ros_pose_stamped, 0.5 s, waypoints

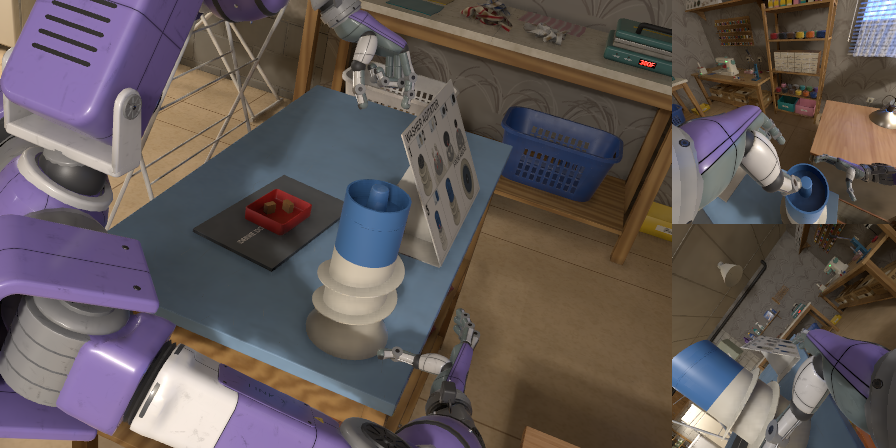R 602 -21 118, -24 97 -2, 97 24 10, 96, tips 15 -36 106, 21 130 107, 4 130 108, -13 130 104. L 562 165 427, -1 -50 -87, -100 7 -3, 37, tips 15 -11 125, 16 -82 125, 6 -44 74, -10 -40 66. Base. Camera 37 -702 807, 42 75 -52, 91 -39 17
right_pose: {position: {x: 0.6018, y: -0.0209, z: 0.1184}, orientation: {x: -0.412, y: -0.582, z: -0.459, w: 0.530}}
right_gripper: {position: 0.0960}
right_thumb: {thumb_x: 0.0152, thumb_y: -0.0360, thumb_z: 0.1064}
right_index: {index_x: 0.0207, index_y: 0.1297, index_z: 0.1067}
right_middle: {middle_x: 0.0036, middle_y: 0.1305, middle_z: 0.1077}
right_ring: {ring_x: -0.0131, ring_y: 0.1304, ring_z: 0.1045}
left_pose: {position: {x: 0.5623, y: 0.1651, z: 0.4273}, orientation: {x: 0.657, y: -0.708, z: 0.186, w: 0.180}}
left_gripper: {position: 0.0367}
left_thumb: {thumb_x: 0.0154, thumb_y: -0.0112, thumb_z: 0.1245}
left_index: {index_x: 0.0156, index_y: -0.0822, index_z: 0.1254}
left_middle: {middle_x: 0.0062, middle_y: -0.0437, middle_z: 0.0738}
left_ring: {ring_x: -0.0101, ring_y: -0.0400, ring_z: 0.0660}
base: {forward: 0.0000, left: 0.0000, turn_left: 0.000}

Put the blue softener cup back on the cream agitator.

right_pose: {position: {x: 0.6020, y: -0.0226, z: 0.1176}, orientation: {x: -0.412, y: -0.582, z: -0.458, w: 0.531}}
right_thumb: {thumb_x: 0.0146, thumb_y: -0.0361, thumb_z: 0.1060}
right_index: {index_x: 0.0206, index_y: 0.1297, index_z: 0.1067}
right_middle: {middle_x: 0.0037, middle_y: 0.1300, middle_z: 0.1083}
right_ring: {ring_x: -0.0130, ring_y: 0.1301, ring_z: 0.1046}
left_pose: {position: {x: 0.5622, y: 0.1649, z: 0.4270}, orientation: {x: 0.657, y: -0.708, z: 0.186, w: 0.180}}
left_thumb: {thumb_x: 0.0158, thumb_y: -0.0120, thumb_z: 0.1241}
left_index: {index_x: 0.0155, index_y: -0.0820, index_z: 0.1254}
left_middle: {middle_x: 0.0062, middle_y: -0.0437, middle_z: 0.0736}
left_ring: {ring_x: -0.0101, ring_y: -0.0398, ring_z: 0.0656}
